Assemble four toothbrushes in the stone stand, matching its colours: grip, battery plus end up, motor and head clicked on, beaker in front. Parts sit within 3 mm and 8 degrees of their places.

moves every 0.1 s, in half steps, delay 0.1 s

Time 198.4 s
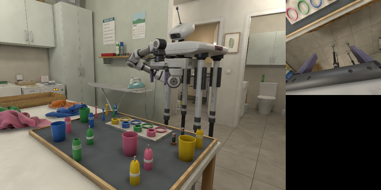C510 R525532507500600499434500575110e480496582

hold
B503502500
B510508500
B520515500
B531523500
B539529500
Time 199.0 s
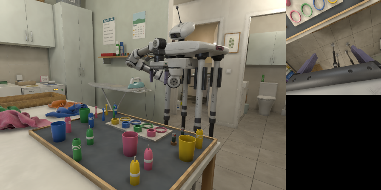C510 R524532498500600499434500575110e478496573

B545534500
B549536500
B551538500
B550537499
B548536499
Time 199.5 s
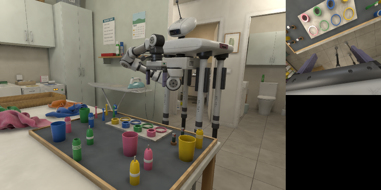C510 R516532465500600500434500575110e471496541

B543532500
B536527500
B528521500
B519514500
B509506500
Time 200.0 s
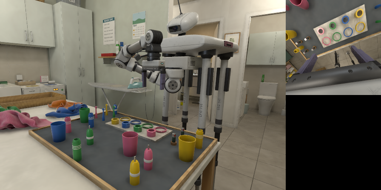C510 R512532443500600500434500575110e467496519

hold
hold
hold
hold
hold
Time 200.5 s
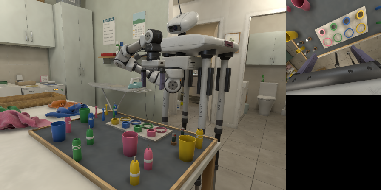C510 R511532443500600499434500575110e466496518

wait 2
R500502500
Re498494501
Re496486502
Re494482501
R500502500e494482501
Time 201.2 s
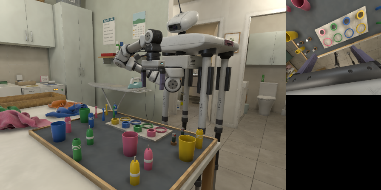C510 R511532443500600499434500575110e465493518

Re494480501
Re494478501
Re494476501
R497502499e494476501
Re494476501
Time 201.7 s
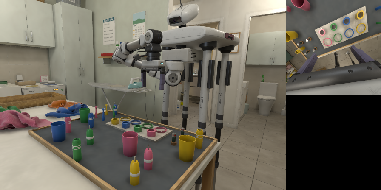C510 R512532443500600500434500575110e464487519

R500500500e494478501
Re496482500
R500498500e497486499
Re498488501
hold
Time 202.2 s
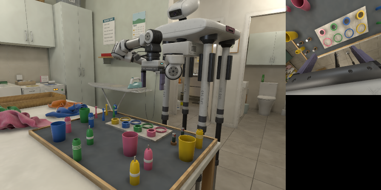C510 R511532443500600499434500575110e463482519

hold
hold
hold
R504488495500500500460
R513482486500500500460
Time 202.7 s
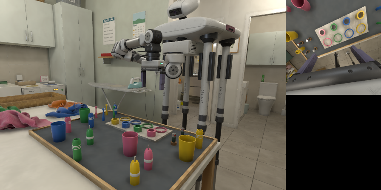C510 R512531443500600499434501575110e463482518

R534488465500500500460
R554500443500498500500
R566514431500494500460
R568526427500490500463
R568532427500490500500e517524379
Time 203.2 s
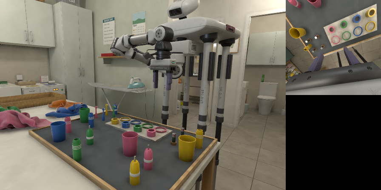C510 R525533428500600500431500572051e466477496

R568534427498492501500e521536382
R567538430500492500500
R566540431500492500500
R566544431498492501500
R565548433498490501500
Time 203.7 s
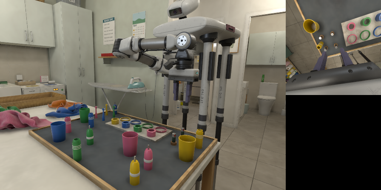C510 R542542411500600501426499567043e472483471

R557554440
R546556450
R529548469
R513534486
R503516496
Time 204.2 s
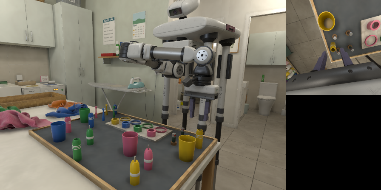C510 R554556398499600500424499564043e483490452

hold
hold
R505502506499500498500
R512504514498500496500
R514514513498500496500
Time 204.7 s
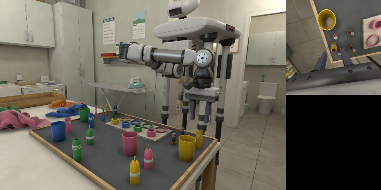C510 R555557399501600500424501565043e482491453

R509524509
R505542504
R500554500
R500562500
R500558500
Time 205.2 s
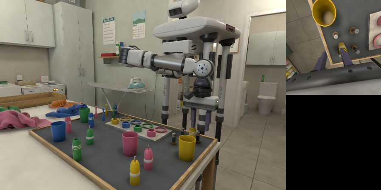C510 R557569401502600499424502564043e482496452

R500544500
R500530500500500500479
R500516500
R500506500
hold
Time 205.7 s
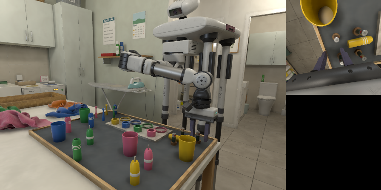C510 R557576401501600499424502564043e482500451

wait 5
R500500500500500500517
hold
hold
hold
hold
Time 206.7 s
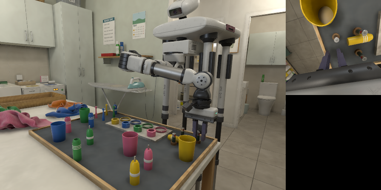C510 R557576401502600499424502564033e482500451

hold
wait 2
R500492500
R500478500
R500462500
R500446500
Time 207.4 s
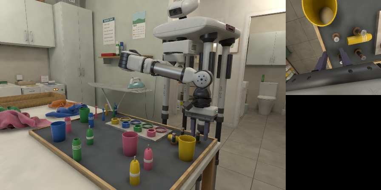C510 R557573401502600499424502564039e482498451

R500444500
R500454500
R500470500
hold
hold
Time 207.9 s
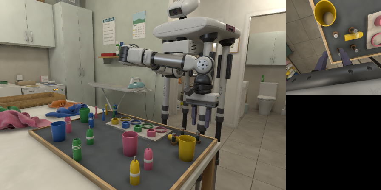C510 R557561401501600499424502564039e482493452

hold
hold
R496488502500500500497
R490476507499500498497
R478478514500506496500
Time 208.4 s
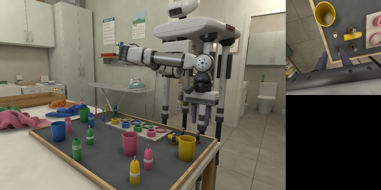C510 R556559401502600499424502564039e481492454

R472488519501512493500
R477498516501522488500
R489502510502528486500
R495502507503530483500
R494502505502530481500
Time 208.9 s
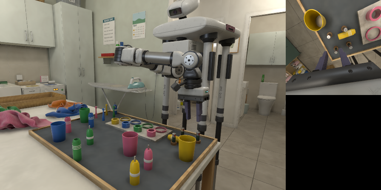C510 R551558405513599499439509579036e474494463

R492502506502532481500
R492502506503532483500
R492504506503530483500
R490504507503530483500
R488506508503530483500
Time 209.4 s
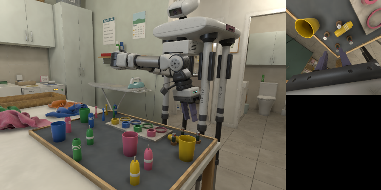C510 R549558406528596494467515593036e467500473

R487506509502530481500
R487506509502532481500
R484506508503532483500
R484508508503530483500
R484508508503530483500
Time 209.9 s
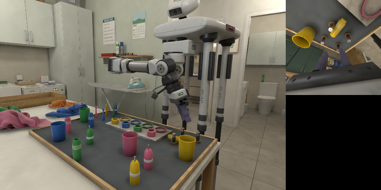C510 R545560409541590486498517599036e462506486

R485508510503530483500
R486508507502532481500
R488508506500532482500
R488508506501530484500
R488506504503530483500
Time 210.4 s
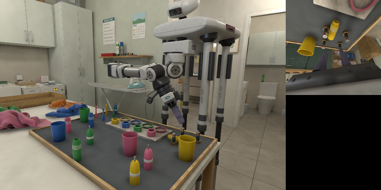C510 R541562411550583474529513595036e459513499

R488506504503530483500
R490506503503530483500
R490506503503532483500
R490506503503532483500
R488510504501530484500
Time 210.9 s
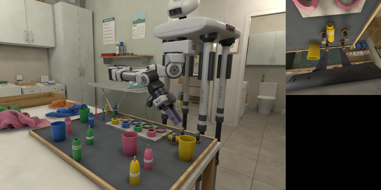C510 R539563412553575460556504582036e458518511

R477528512501520488500
R469546518501510493500
R474546515
R488536508
R497520504
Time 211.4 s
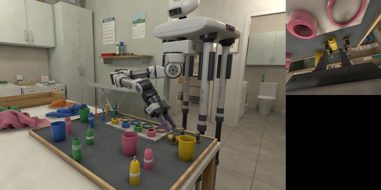C510 R533573415554571455565500576036e460525521

hold
hold
hold
R502510499501502502500
R503520501
R503528501
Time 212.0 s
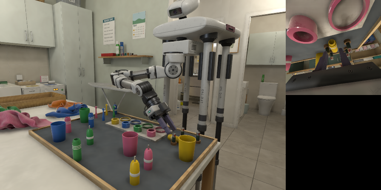C510 R533575415553572455565500576036e460526521

R500532500
R500526500
R500516500
hold
R500502500
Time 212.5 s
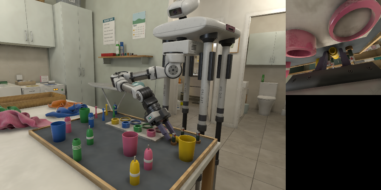C510 R534581415553572455565500576036e460529521

R500500500500500500464
hold
hold
hold
hold
hold
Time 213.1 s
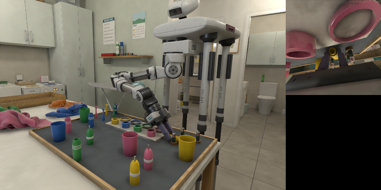C510 R534581415553572455565500576025e460529521

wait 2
R500486500
R500468500
R500440500e496474500
R496420502e496468502
R484420513502500504500
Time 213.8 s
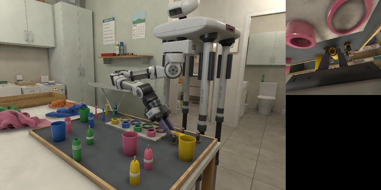C510 R534572415552572455565500576025e459524521

R472432521504500507500
R468458521508496516500
R468482521514494524500
R464494525517494529500
R454498533518494531500
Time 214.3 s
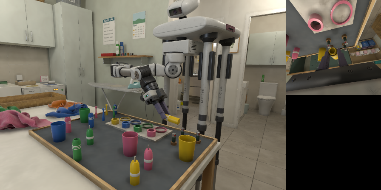C510 R526560420542583463563503578025e458507522

R448498535518494531500
R447496536518494531500
R447496536516494532500
R447496536516494532500
R445496537518494531500
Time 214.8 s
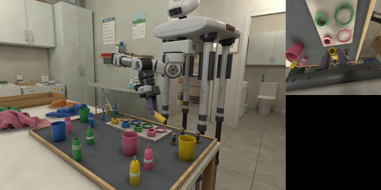C510 R512559430517596479557508582025e461490522

R445496537518494531500
R445494537518494531500
R447494536518494531500e509470495
R447494536518496531500e501496497
R446494534516494532500e498506496
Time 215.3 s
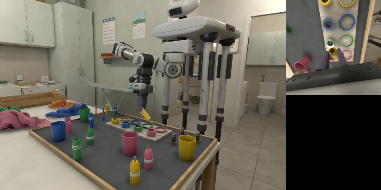C510 R497558440489599496550509586025e463481522

R444492535518494531500e497502499
R447490536518494531500e502488499
R447490536518494531500e504490498
R447492536518494531500e501498497
R447492536518496531500e503490496
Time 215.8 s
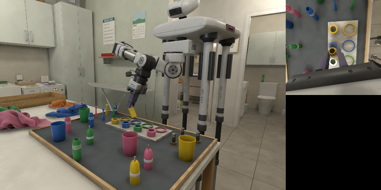C510 R482556450461592510542508590025e463481522

R447490533516494532500
R456490529516494532500
R464492523517494529500
R466498522515496526500
R464504523510498520500
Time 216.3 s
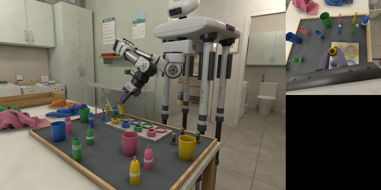C510 R470554458437575520535504594025e466474517

R472512519505498511500
R482518514
R494516505
R498506501
hold
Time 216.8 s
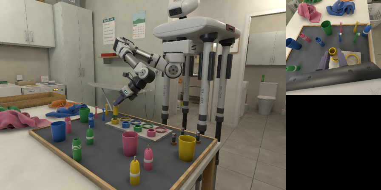C510 R465557462431569522534503594025e465474518

hold
R499504498
R498510496
R498512496
R498512496
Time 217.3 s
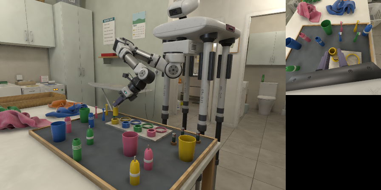C510 R465558461431569522534503594025e465475517

R497512495
R497514495502500499500
R499518498
R500522500
R500528500
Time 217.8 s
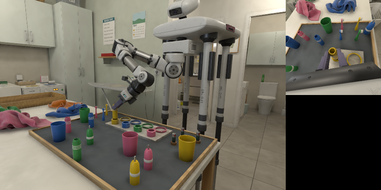C510 R464562461432569523534502594025e464478515

R500532500
R500528500
R500516500500500500514
R500506500
hold
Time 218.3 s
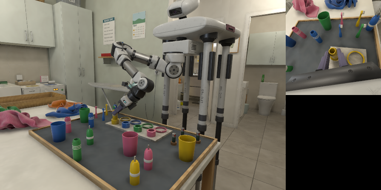C510 R464569461432569523534502594025e462482513

hold
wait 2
R500500500
hold
hold
R500486500
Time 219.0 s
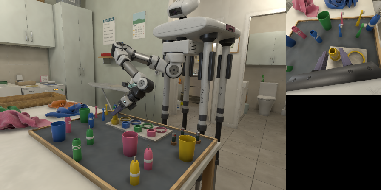C510 R464569460432569523534502594039e462482513

R500468500
R497442499e513466525
R490422498e517456538
R476426497501496497500e517466547
R463444494502492495504e508496555
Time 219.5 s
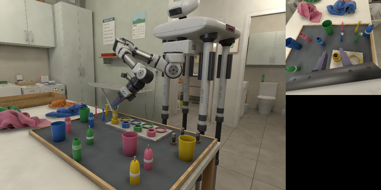C510 R461553460432570522533502594039e466473520

R467470492504484489500e503510555
R478490493504476482500e506508551
R486498494505472479500e502522553
R487502496505472479500e498540553
R484506495506472481500e499534547
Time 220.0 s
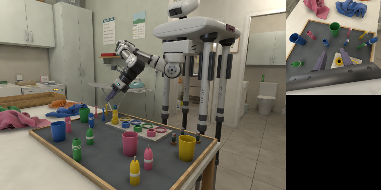C510 R455549458440579512512495599043e467479535

R484506495505470479500e506520542
R484506495505470479500
R483506493505472479500
R480510492507472478500
R478512493507470478500
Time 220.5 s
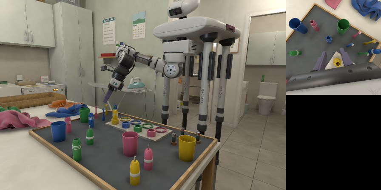C510 R451551456454589502483490598043e468483544

R478512493505470479500
R478512496505472479500
R479512495505472479500
R481510494505470479500
R484510495506470481500
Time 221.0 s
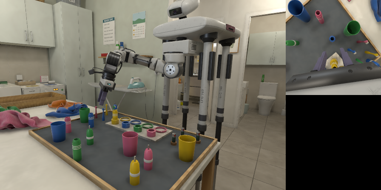C510 R445554455473596496455491589043e468489547

R487510496506472481500
R487510497505472479500
R488510499505470479500
R490508498505470479500
R489508496506472481500
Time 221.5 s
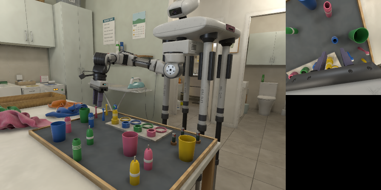C510 R441557454492600497432497573043e465494544

R478516496505478484500
R466526495504486489500
R470530495502494495500
R480526497
R490516498
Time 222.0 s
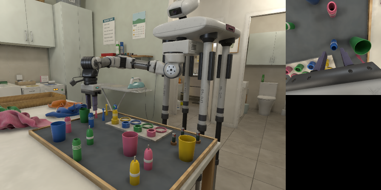C510 R435563453502600499424502565043e463499539

hold
hold
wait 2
R499510498501500502500
R499522498
R499538498
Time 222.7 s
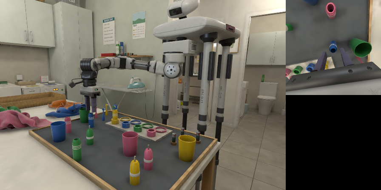C510 R434565453501600500424501565043e462500538

R497550499498498501500
R497544499
R500530500500500500479
R500516500
hold
